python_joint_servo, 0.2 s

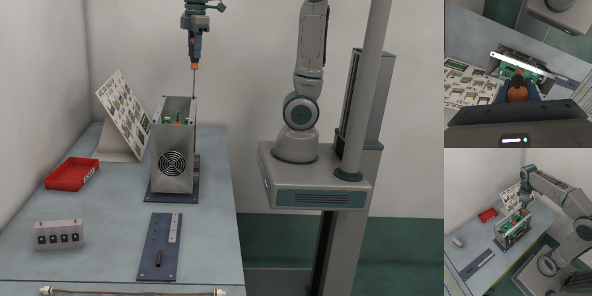R joints 11 -5 -1 102 0 83 142, 411 -75 426, 0 0 -100, -44 90 0, 31. Torso joints 505. Base. Camera 388 1250 639, -6 -92 -38, -100 4 6
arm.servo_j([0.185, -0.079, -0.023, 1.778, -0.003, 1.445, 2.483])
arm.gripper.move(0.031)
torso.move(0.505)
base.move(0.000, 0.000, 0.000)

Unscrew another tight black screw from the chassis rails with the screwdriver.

arm.servo_j([0.238, -0.054, -0.072, 1.755, -0.004, 1.442, 2.546])
arm.gripper.move(0.022)
